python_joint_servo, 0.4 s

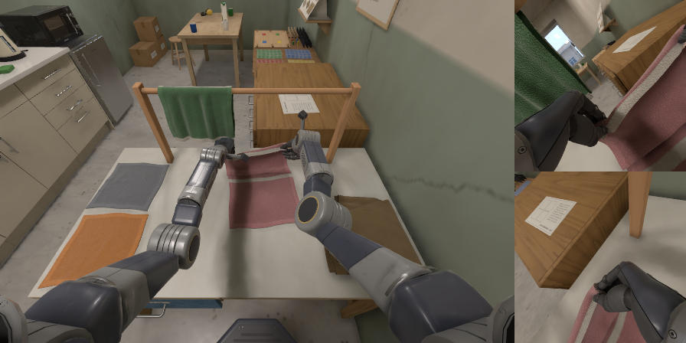R joints -13 62 40 23 -28 -41 83, 790 -118 938, 49 64 -59, 41 -77 -49, 0, tips 15 42 124, 22 53 126, 3 49 126, -12 47 122, -28 49 109. L joints -7 49 0 34 -3 -25 4, 771 115 912, 35 -4 -93, -93 9 -35, 0, tips 14 -37 124, 22 -50 126, 3 -51 126, -12 -47 121, -28 -49 109. Torso joints 675. Base. Head 0 48. Camera 115 0 1535, 67 0 -75, 0 -100 0
right.servo_j([-0.221, 1.085, 0.695, 0.407, -0.494, -0.720, 1.451])
right.gripper.move(0.000)
right.move_thumb(0.015, 0.042, 0.124)
right.move_index(0.022, 0.053, 0.126)
right.move_middle(0.003, 0.049, 0.126)
right.move_ring(-0.012, 0.047, 0.122)
right.move_little(-0.028, 0.049, 0.109)
left.servo_j([-0.120, 0.853, -0.008, 0.599, -0.044, -0.440, 0.063])
left.gripper.move(0.000)
left.move_thumb(0.014, -0.037, 0.124)
left.move_index(0.022, -0.050, 0.126)
left.move_middle(0.003, -0.051, 0.126)
left.move_ring(-0.012, -0.047, 0.121)
left.move_little(-0.028, -0.049, 0.109)
torso.move(0.675)
base.move(0.000, 0.000, 0.000)
head.move(0.000, 0.838)

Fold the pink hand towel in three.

right.servo_j([-0.301, 0.970, 0.726, 0.618, -0.436, -0.840, 1.391])
right.move_thumb(0.021, 0.085, 0.098)
right.move_index(0.018, 0.027, 0.112)
right.move_middle(0.006, 0.034, 0.118)
left.servo_j([-0.141, 0.815, 0.005, 0.633, -0.112, -0.514, 0.136])
left.move_thumb(0.022, -0.079, 0.100)
left.move_index(0.017, -0.024, 0.111)
left.move_middle(0.005, -0.037, 0.118)
left.move_little(-0.028, -0.050, 0.109)
head.move(0.001, 0.838)
